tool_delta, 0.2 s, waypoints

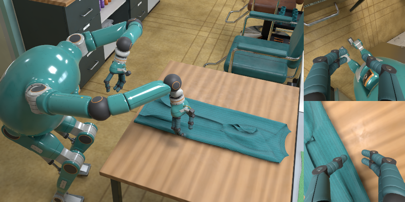R 152 1009 1018, 28 94 -17, -71 9 -69, 34, tips 0 -26 145, 12 25 146, -12 25 146. L -189 1015 1312, -27 93 -25, -68 -37 -64, 35, tips 0 27 146, 12 -25 147, -12 -25 147. Base. Camera 1211, 0 64 77, 100 -1 0

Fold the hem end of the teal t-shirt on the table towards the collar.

R500500499500500500501t500500500i500500500m500500500 L500500500500500500499t500501500i500500500m500500500 B480530468
